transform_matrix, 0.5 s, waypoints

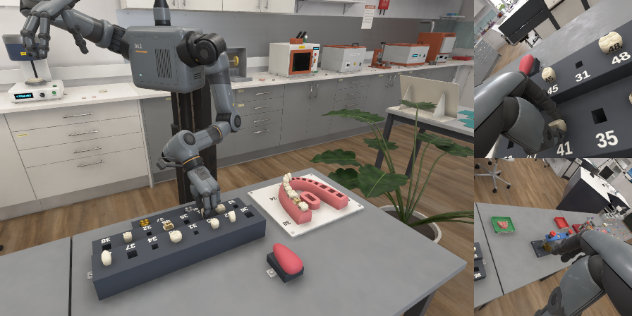R 536 67 512, 0 0 -100, 100 0 0, 96, tips 17 -13 122, 29 106 123, 6 107 125, -18 107 121. L 437 398 53, 4 6 -100, -34 -94 -7, 2, tips 16 -32 124, 24 -58 125, 6 -44 73, -13 -41 64. Base. Camera 1012 770 571, -82 -37 -44, -42 91 1
right matrix: 0.000 1.000 -0.001 0.536 1.000 0.000 0.000 0.067 0.000 -0.001 -1.000 0.512; gripper: 0.096; thumb: 0.017 -0.013 0.122; index: 0.029 0.106 0.123; middle: 0.006 0.107 0.125; ring: -0.018 0.107 0.121
left matrix: 0.938 -0.345 0.038 0.437 -0.347 -0.936 0.062 0.398 0.014 -0.071 -0.997 0.053; gripper: 0.002; thumb: 0.016 -0.032 0.124; index: 0.024 -0.058 0.125; middle: 0.006 -0.044 0.073; ring: -0.013 -0.041 0.064
base: 0.000 0.000 0.000

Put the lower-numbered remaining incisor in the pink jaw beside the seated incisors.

right matrix: 0.000 1.000 0.000 0.535 1.000 0.000 0.000 0.067 0.000 0.000 -1.000 0.512
left matrix: 0.936 -0.349 0.040 0.435 -0.351 -0.934 0.062 0.407 0.015 -0.072 -0.997 0.120; gripper: 0.000; thumb: 0.018 -0.043 0.121; index: 0.023 -0.046 0.121; middle: 0.006 -0.044 0.068; ring: -0.013 -0.041 0.059
